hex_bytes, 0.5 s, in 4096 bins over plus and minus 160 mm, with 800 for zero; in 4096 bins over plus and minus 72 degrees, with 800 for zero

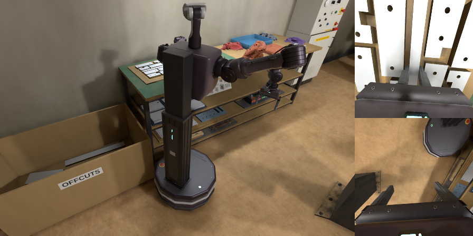R 573 733 1094, 0 100 0, -82 0 58, 110. L 8 768 1902, 0 100 0, 55 0 -84, 23. Base. Camera 1635, 0 61 79, 100 0 0

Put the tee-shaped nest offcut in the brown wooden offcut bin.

8008008008008008000008007FF5F8800800800FEE800800800
